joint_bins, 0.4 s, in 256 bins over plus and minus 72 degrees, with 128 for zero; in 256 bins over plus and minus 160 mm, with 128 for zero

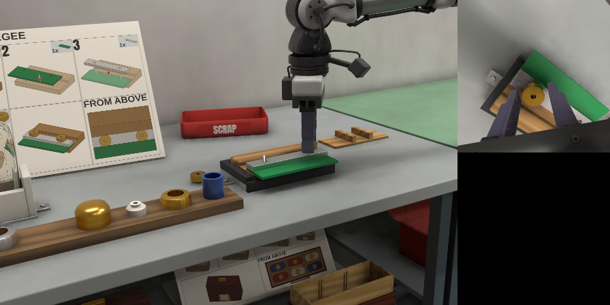R joints 32 92 -95 120 -91 84 -156, 612 198 861, 1 0 -100, -90 43 -1, 37. Torso joints 630. Base. Camera -200 514 1128, 93 -20 -31, -22 -97 -5

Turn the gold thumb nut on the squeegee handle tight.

128 128 128 128 128 128 128 38 128 128 128 128
